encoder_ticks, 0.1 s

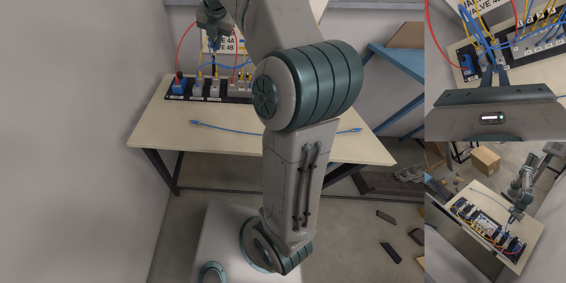R joints -41 19 -12 61 -6 71 38, 586 300 256, 50 11 -86, -7 -98 -16, 13. Torso joints 250. Base. Camera -4 168 454, 59 14 -79, 24 -97 0
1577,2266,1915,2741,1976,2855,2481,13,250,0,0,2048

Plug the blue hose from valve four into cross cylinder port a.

1546,2249,1896,2891,1916,2671,2476,0,250,0,0,2048
